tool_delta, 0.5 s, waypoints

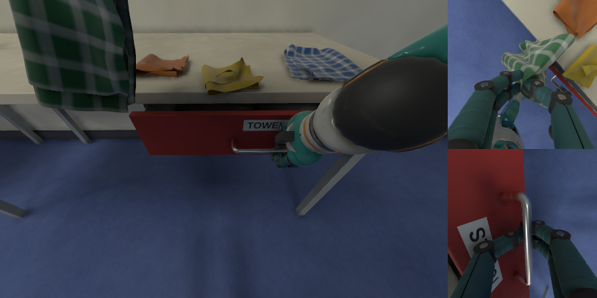R 132 254 249, -1 81 59, 0 59 -81, 0, tips 0 -1 141, 12 5 146, -12 5 146. L -198 -58 232, -1 100 0, 75 1 66, 0, tips 0 10 147, 12 -6 147, -12 -6 148. Base. Head 0 46. Camera 946, 0 72 70, 100 0 0

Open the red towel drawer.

R499507490499500500500t500516489i500480489m500480489 L500499500t500484493i500510496m500511495 B500500500 E500499
